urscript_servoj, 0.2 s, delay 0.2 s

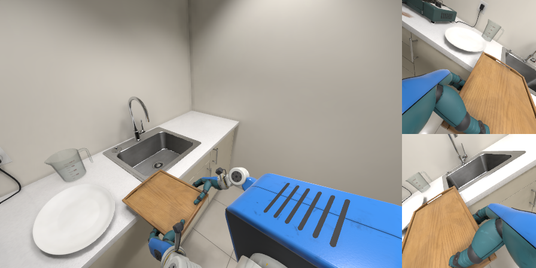R joints -23 40 20 117 81 -59 46, 425 -343 954, 18 87 -47, 86 -37 -35, 79, tips 17 1 125, 19 97 125, 4 94 125. L joints 11 -5 -68 110 -37 -88 143, 395 -194 954, 51 -72 -47, -64 -69 35, 83, tips 16 3 124, 20 -96 125, 4 -93 125. Torso joints 676. Base. Head -46 29. Camera 116 -74 1493, 61 -63 -48, -72 -70 0
servoj([-0.4001, 0.6996, 0.3516, 2.0498, 1.4160, -1.0334, 0.7953]) # right
rq_move(44) # right
set_thumb([0.017, 0.001, 0.125]) # right
set_index([0.019, 0.097, 0.125]) # right
set_middle([0.004, 0.094, 0.125]) # right
servoj([0.1996, -0.0858, -1.1903, 1.9241, -0.6520, -1.5409, 2.4907]) # left
rq_move(36) # left
set_thumb([0.016, 0.003, 0.124]) # left
set_index([0.020, -0.096, 0.125]) # left
set_middle([0.004, -0.093, 0.125]) # left
set_torso([0.676])
set_base([0.000, 0.000, 0.0000])
set_head([-0.8004, 0.4986])

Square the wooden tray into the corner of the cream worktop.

servoj([-0.3949, 0.6988, 0.3539, 2.0305, 1.4325, -1.0328, 0.7665]) # right
rq_move(36) # right
set_thumb([0.015, -0.002, 0.125]) # right
set_index([0.021, 0.096, 0.125]) # right
set_middle([0.004, 0.095, 0.125]) # right
servoj([0.2097, -0.1000, -1.1924, 1.9008, -0.6537, -1.5380, 2.4871]) # left
rq_move(40) # left
set_thumb([0.015, 0.003, 0.124]) # left
set_index([0.021, -0.092, 0.125]) # left
set_base([0.004, -0.014, -0.0005])
